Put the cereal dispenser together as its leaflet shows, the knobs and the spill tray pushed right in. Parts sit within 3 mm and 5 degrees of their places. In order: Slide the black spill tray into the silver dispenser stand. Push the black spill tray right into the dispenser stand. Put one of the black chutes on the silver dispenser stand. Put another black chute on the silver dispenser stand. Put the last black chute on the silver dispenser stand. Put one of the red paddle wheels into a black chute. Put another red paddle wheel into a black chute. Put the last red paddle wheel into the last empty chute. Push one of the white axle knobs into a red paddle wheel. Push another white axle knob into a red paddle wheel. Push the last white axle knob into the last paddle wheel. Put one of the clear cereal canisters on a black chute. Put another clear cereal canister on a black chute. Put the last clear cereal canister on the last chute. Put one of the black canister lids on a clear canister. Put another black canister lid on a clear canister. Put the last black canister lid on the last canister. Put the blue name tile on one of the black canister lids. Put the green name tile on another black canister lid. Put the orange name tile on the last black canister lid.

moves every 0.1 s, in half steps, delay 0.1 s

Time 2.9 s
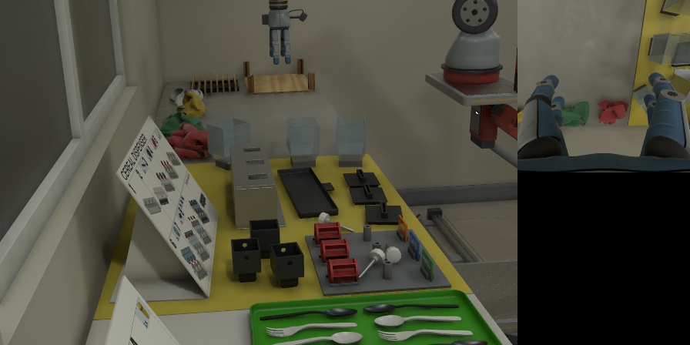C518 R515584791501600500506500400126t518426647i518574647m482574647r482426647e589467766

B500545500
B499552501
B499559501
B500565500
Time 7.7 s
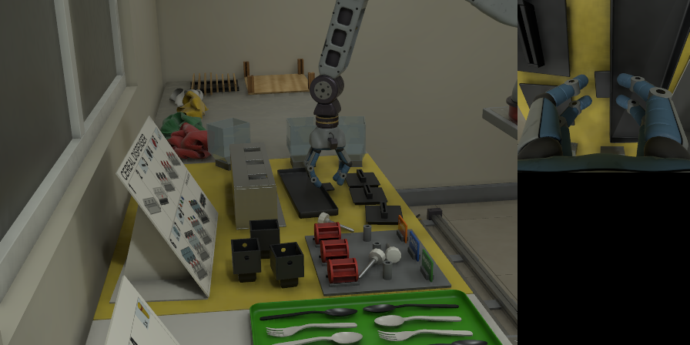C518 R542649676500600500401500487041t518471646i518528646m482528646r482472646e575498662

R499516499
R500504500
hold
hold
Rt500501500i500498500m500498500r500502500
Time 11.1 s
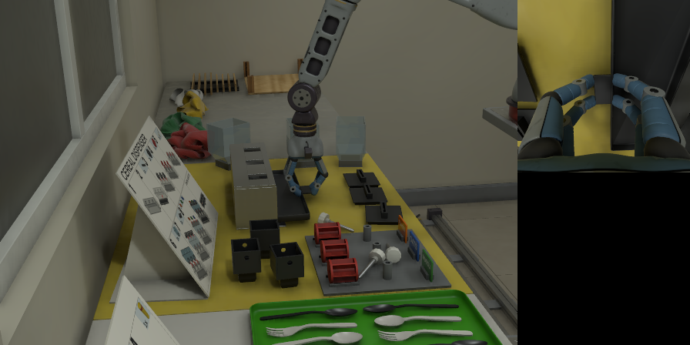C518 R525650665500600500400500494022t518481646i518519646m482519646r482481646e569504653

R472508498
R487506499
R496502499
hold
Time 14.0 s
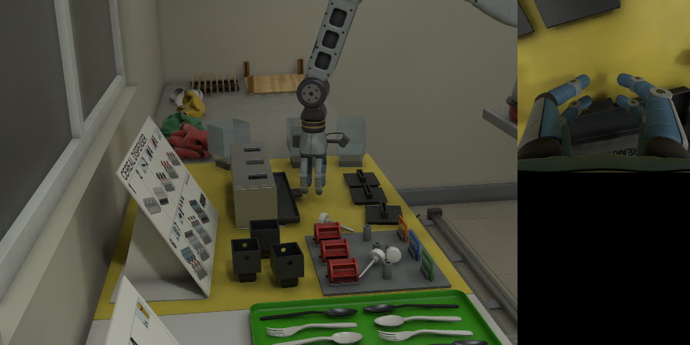C518 R532647659500600500485500401038t518473646i518527646m482527646r482473646e571498650

R476536496499480499500
R459520497
R450504494500498500500
R453500497
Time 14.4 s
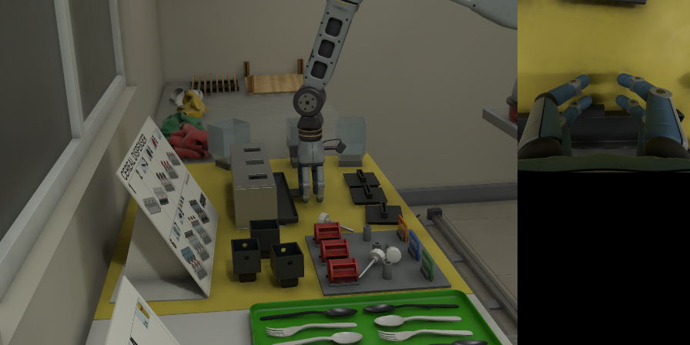C518 R528652658500600500506500400038t518473646i518527646m482527646r482473646e568504649

R463500498
R472498498
R482500499
R490502499r500501500
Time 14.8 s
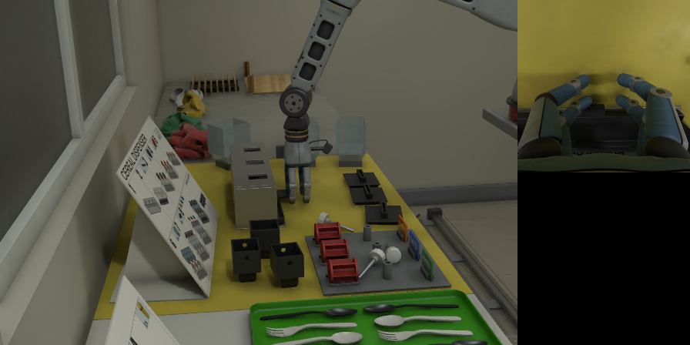C518 R521652658500600500507500400038t518473646i518527646m482527646r482473646e566507648

R501500501
R513496501
R517496502
hold
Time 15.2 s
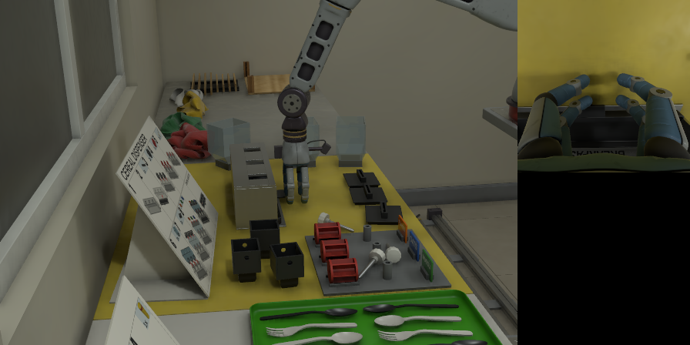C518 R520652657500600500506500400038t518473646i518527646m482527646r482473646e567507648

R503500500
hold
Rr500499500
R500496500t500497500i500502500m500503500r500497500
R500478500t500494500i500506500m500506500r500493500
R499454499t500491500i500509500m500510500r500491500
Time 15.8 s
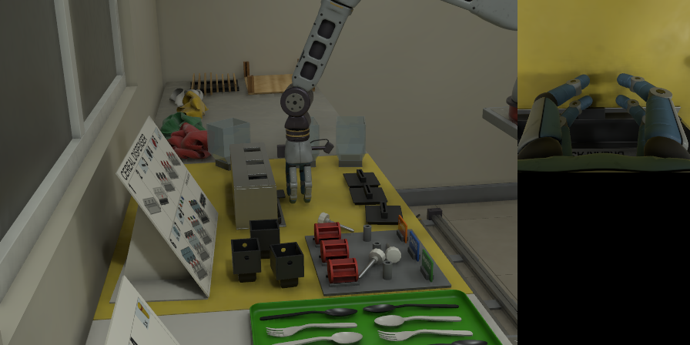C518 R521651658500600500506500400038t518473646i518527646m482527646r482473646e567506648

R497424492500506500500t500490500i500511500m500511500r500489500
R497406480500512500500t500489500i500512500m500512500r500488500
R489400456500524500500t500491500i500510500m500510500r500490500
R480408434500538500500
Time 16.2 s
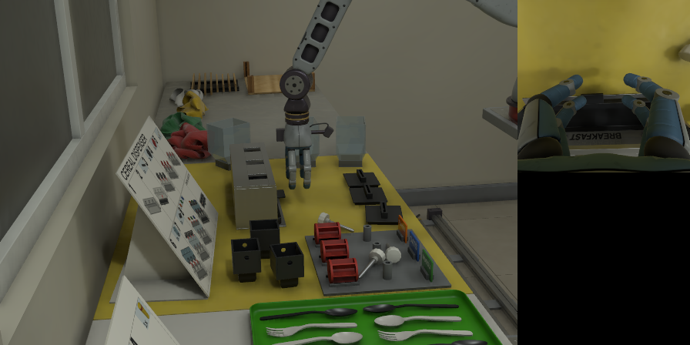C518 R521640657500600500504500400058t518462646i518537646m482537646r482463646e572496646

R471430409500554500500
R468452395499564499500
R465478383499568499500
R465490381497570500500
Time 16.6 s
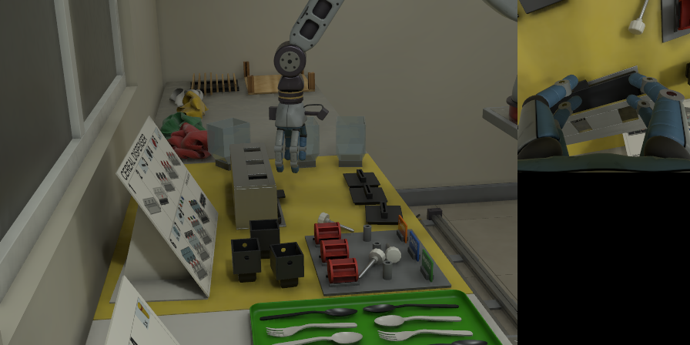C518 R516623639500600500469500405073t518455646i518545646m482545646r482455646e576487634

R464496378499572501500
R465496381499572501500
R463496379500572500500
R465498381499572499500
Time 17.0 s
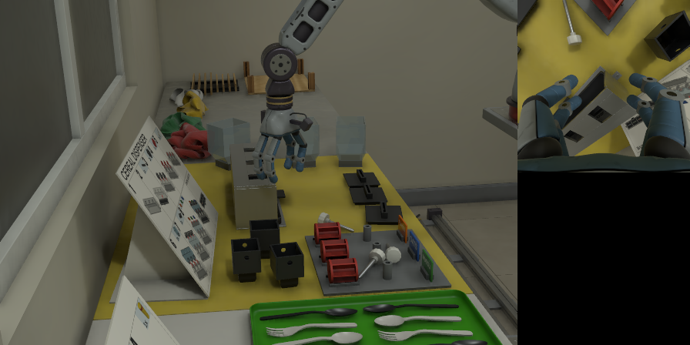C518 R508621615500600500428500431073t518455646i518545646m482545646r482455646e574490620

R463498379497572500500
R466506385499570501500
R472528404499558501500
R480550431499542501500
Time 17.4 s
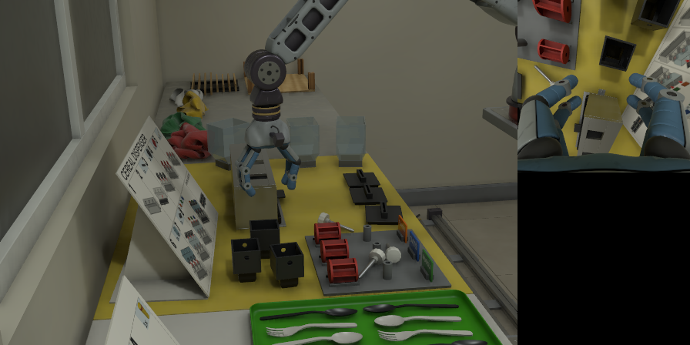C518 R502621594500600500405500468073t518455646i518545646m482545646r482455646e572498607

R489554465499524501500
R495542485
R499522499
hold
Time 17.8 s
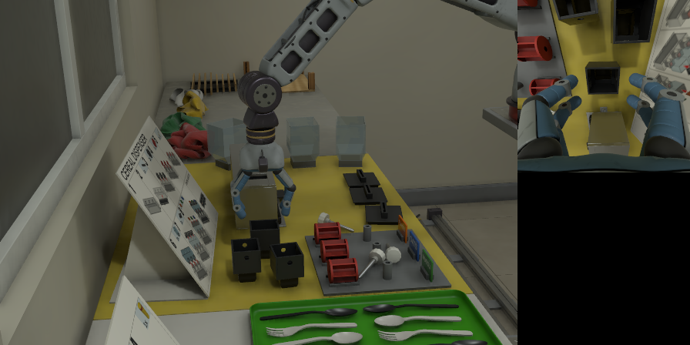C518 R498630582500600500400500494073t518455646i518545646m482545646r482455646e568507601

R500500503500500500500
R500500500
hold
R500512500
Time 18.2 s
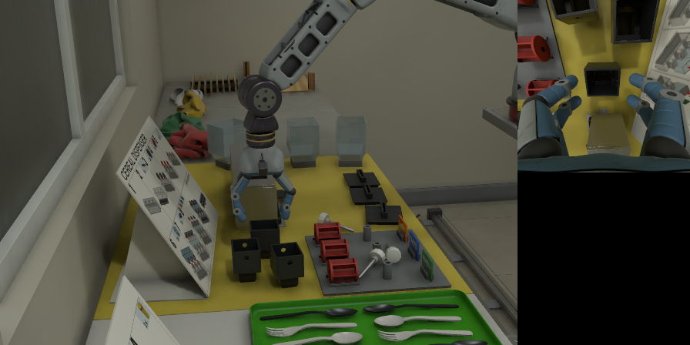C518 R498631582500600500400500494073t518455646i518545646m482545646r482455646e568508601

R503532503499502499500
R503546503
R501546501500502500500
R500532500
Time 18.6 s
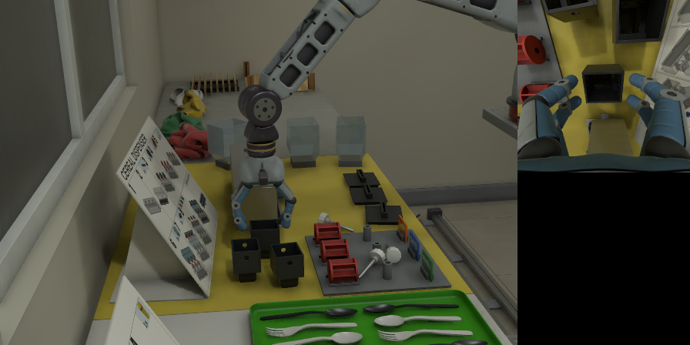C518 R498638582501600500400501495073t518455646i518545646m482545646r482455646e567511601

R500516500
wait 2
Rt500502500i500498500m500498500r500502500
Rt500506500i500495500m500495500r500505500
hold
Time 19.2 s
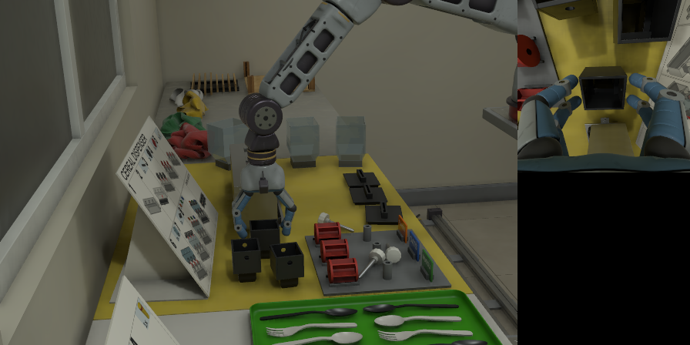C518 R498641582500600500400500495073t518455646i518545646m482545646r482455646e566514601

Rt500505500i500495500m500495500r500505500
Rt500505500i500495500m500495500r500505500
Rt500505500i500495500m500495500r500505500
Rt500501500i500495500m500495500r500505500
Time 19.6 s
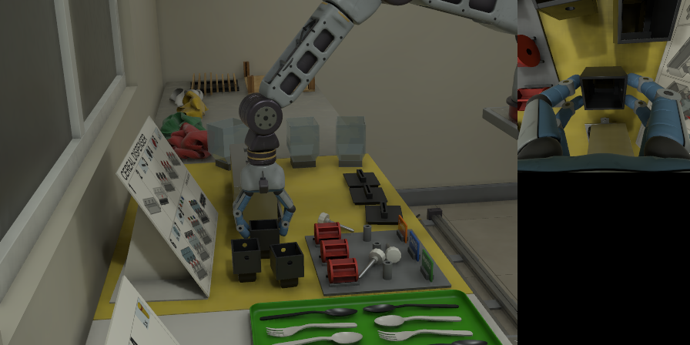C518 R498641582500600500400500495060t518463646i518539646m482539646r482462646e566514601

Rt500502500i500497500m500497500r500503500
Rt500507499i500489499m500489499r500511499
Rt500514498i500481497m500481497r500519497
R500496500t500515497i500478495m500479495r500521495
R500478500
R500452503i500479496m500480496
R500422508i500480496r500520496
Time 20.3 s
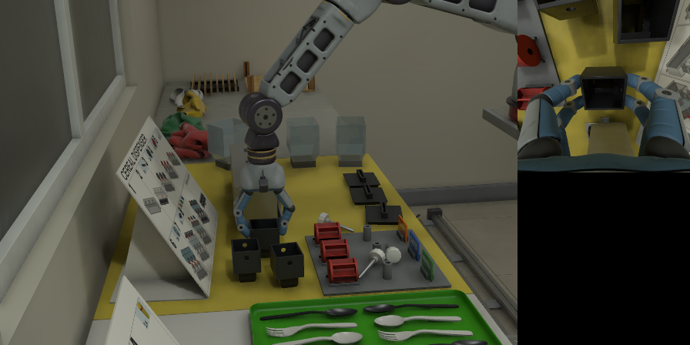C518 R498639582500600500400500495056t518464646i518537646m482536646r482464646e566513601

R499400518
R497390538
R496396562
R494414588
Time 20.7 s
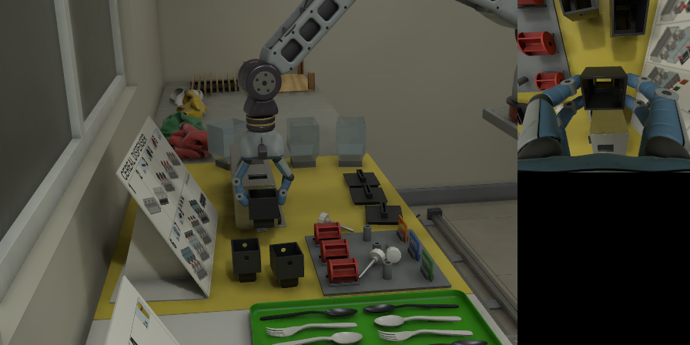C518 R498624585500600500400500495056t518464646i518537646m482536646r482464646e571500604

R494434605
R493460618
R492480625
R490492629
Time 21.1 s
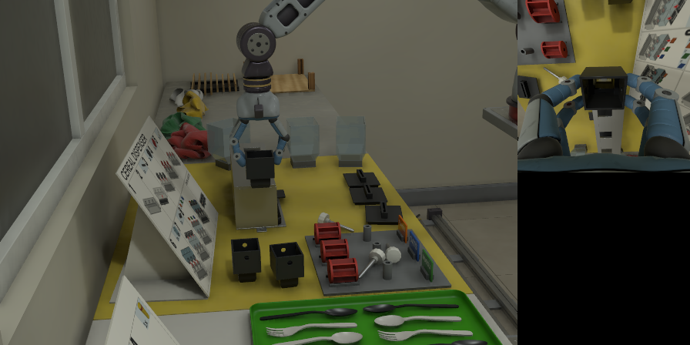C518 R497607606500600500400500495056t518464646i518537646m482536646r482464646e574490616

R490496629500498500500
R492498628
R492500628
R492498628
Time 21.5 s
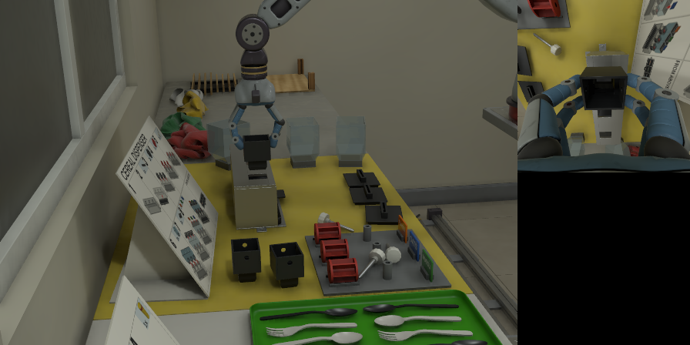C518 R495606632500600499400500494056t518464646i518537646m482536646r482464646e574490630

R493498629
R490498629
R492498628
R492498628
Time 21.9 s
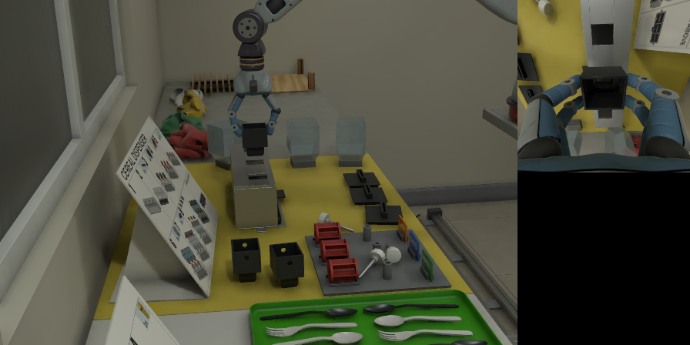C518 R494605658500600499400500494056t518464646i518537646m482536646r482464646e573493644

R493498626503498500500
R493510615
R494518594
R496528560
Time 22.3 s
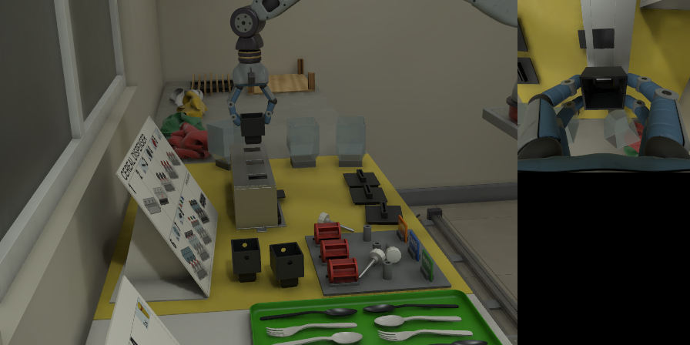C518 R493606683500600500400500493056t518464646i518537646m482536646r482464646e572500657

R498532526
R499522504
R500510500
hold
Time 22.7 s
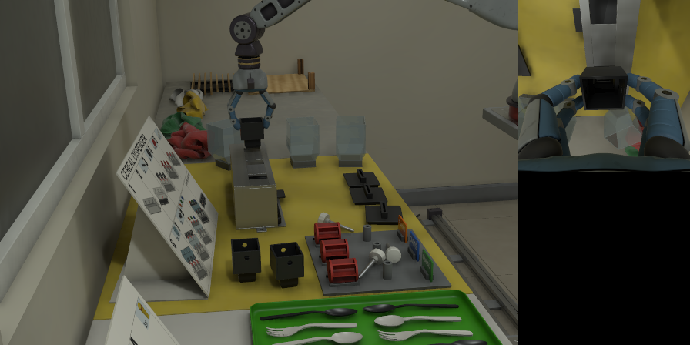C518 R492611690500600500400500493056t518464646i518537646m482536646r482464646e571506662

hold
hold
R499510499
R498520496
R498530496
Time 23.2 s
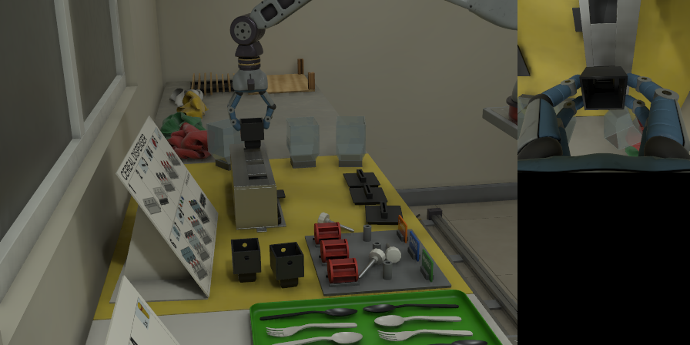C518 R492612690500600500400500493056t518464646i518537646m482536646r482464646e571506662

R499532499
R500532500
R500524500
R500512500
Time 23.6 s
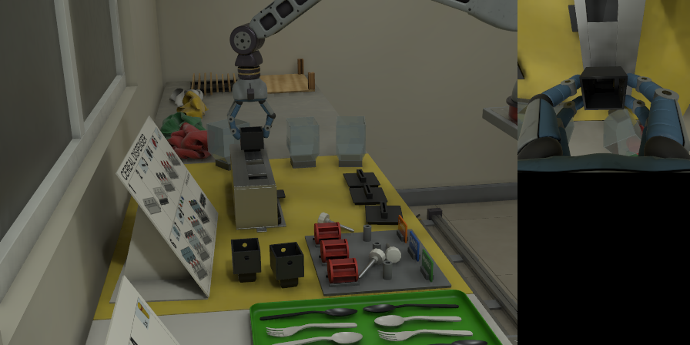C518 R492618690500600500400500493056t518464646i518537646m482536646r482464646e569509662

hold
hold
R500502500t500511498i500485497m500485497r500515497
Rt500504500i500495500m500495500r500505500
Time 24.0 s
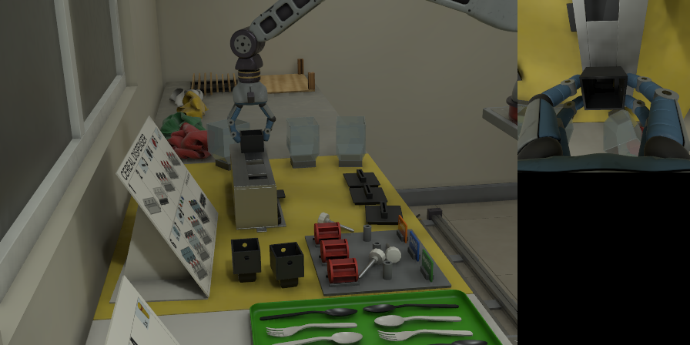C518 R492620690500600500400500493056t518464646i518537646m482536646r482464646e569510662

Rt500499500i500501500m500501500r500499500
hold
Rt500499500r500499500
Rt500499500i500501500m500501500
Rt500497500i500503500m500503500r500497500
Rt500493500i500507500m500507500r500493500
hold
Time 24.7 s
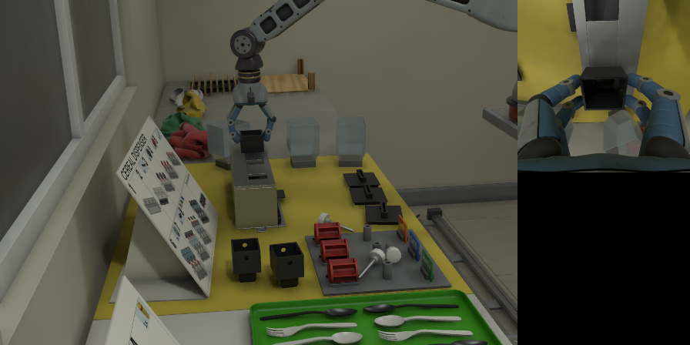C518 R492620690500600500400500493062t518461647i518539646m482539647r482461647e569511662

Ri500504500m500504500
hold
hold
R500494500
R500474500
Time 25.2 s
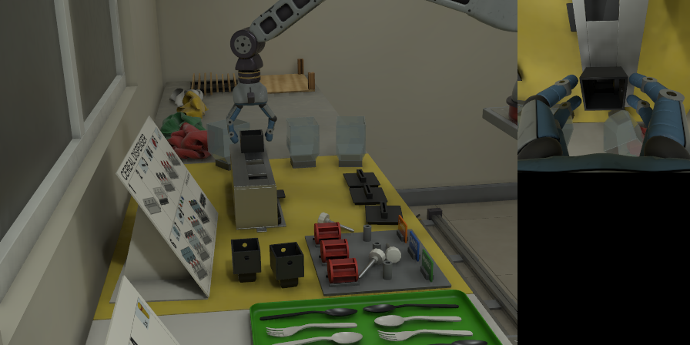C518 R492620690500600500400500493074t518455647i518545646m482545647r482455647e569511662

R501452493
R505432469499508501500
R507428438499518501500
R512454404500530500500
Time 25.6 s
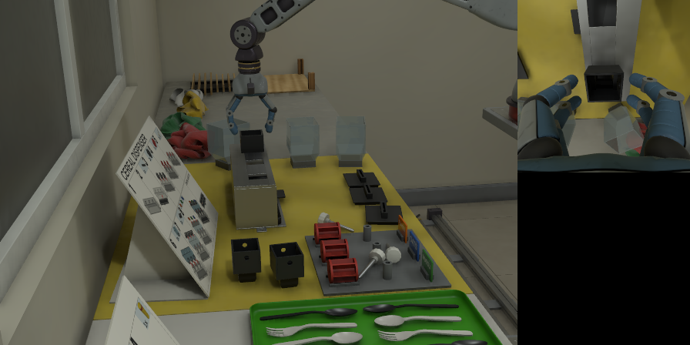C518 R492612688500600500400500495074t518455647i518545646m482545647r482455647e571504660

R515492379499536499500
R517516367499540499500
R517518367500540500500
R518520365500540500500
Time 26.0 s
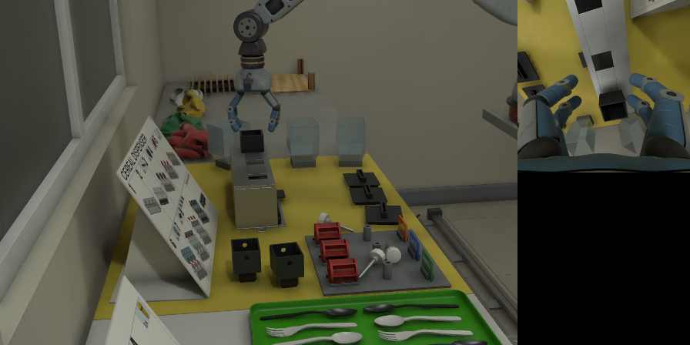C518 R495607666500600500402500519074t518455647i518545646m482545647r482455647e573494648

R518520365499540499500
R517522367499540499500
R517522367500540500500
R518518368499540501500
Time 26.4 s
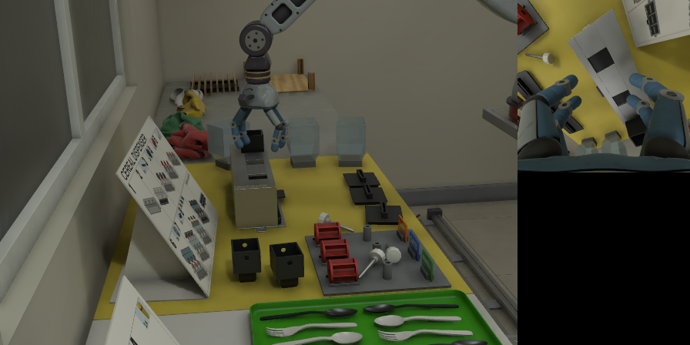C518 R498612638500600500411500545074t518455647i518545646m482545647r482455647e573491634

R517518367497540500500
R517520367499540499500
R518522365500540500500
R519520367499540501500
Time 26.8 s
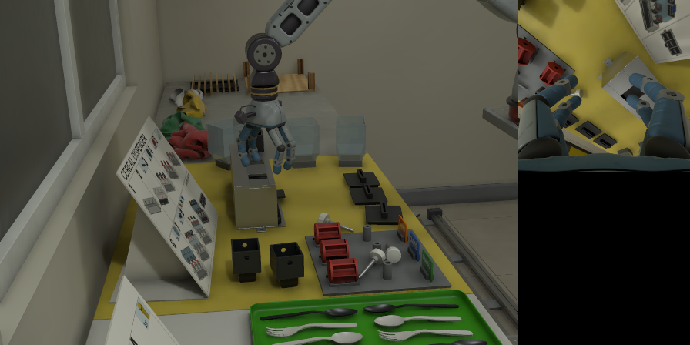C518 R501615612500600500427500568074t518455647i518545646m482545647r482455647e573492619

R518520368499540501500
R517520367499540499500
R517520367499540499500
R518520368500542500500
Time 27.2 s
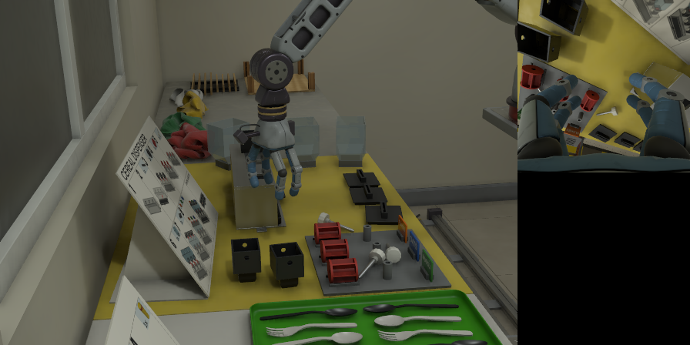C518 R505620585500600500448500586074t518455647i518545646m482545647r482455647e574495603

R517520369499540501500
R515526379499536501500
R513532399497530500500
R508540436499520499500
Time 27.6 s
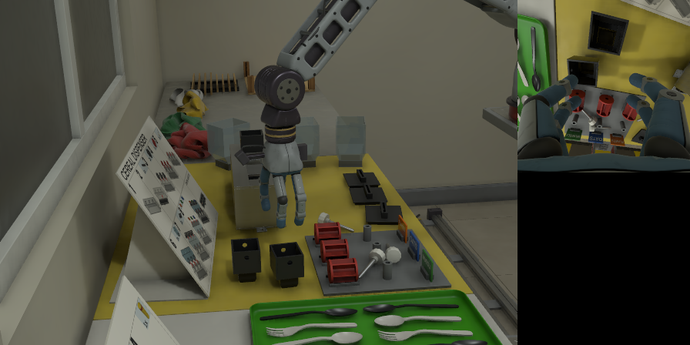C518 R508624559500600500473500596074t518455647i518545646m482545647r482455647e576502588

R505538472
R501526493
R500508497499500501500
hold
